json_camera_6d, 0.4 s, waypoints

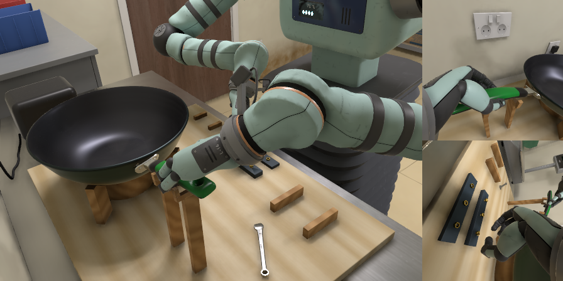R 37 3 870, -44 77 46, 9 55 -83, 8, tips 15 25 90, 15 54 92, 5 36 62. L -48 48 547, -33 32 89, 80 -39 45, 18, tips 15 -24 104, 14 -58 105, 3 -50 104. Base. Camera 1397, -7 -83 -56
{"right": {"position": [0.037, 0.003, 0.870], "rotation": [0.895, 0.321, 0.309, 0.090, 0.549, -0.831], "gripper": 0.008, "thumb": [0.015, 0.025, 0.090], "index": [0.015, 0.054, 0.092], "middle": [0.005, 0.036, 0.062]}, "left": {"position": [-0.048, 0.048, 0.547], "rotation": [-0.490, -0.862, 0.128, 0.805, -0.392, 0.446], "gripper": 0.018, "thumb": [0.015, -0.024, 0.104], "index": [0.014, -0.058, 0.105], "middle": [0.003, -0.050, 0.104]}, "base": [0.000, 0.000, 0.000]}

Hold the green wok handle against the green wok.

{"right": {"position": [0.037, 0.003, 0.871], "rotation": [0.895, 0.321, 0.309, 0.090, 0.550, -0.831], "gripper": 0.008, "thumb": [0.014, 0.024, 0.090], "index": [0.014, 0.054, 0.092], "middle": [0.005, 0.037, 0.062]}, "left": {"position": [-0.053, 0.056, 0.563], "rotation": [-0.480, -0.872, 0.097, 0.806, -0.395, 0.442], "gripper": 0.003, "thumb": [0.016, -0.049, 0.094], "index": [0.016, -0.035, 0.096], "middle": [0.003, -0.047, 0.103]}, "base": [0.000, 0.000, 0.000]}
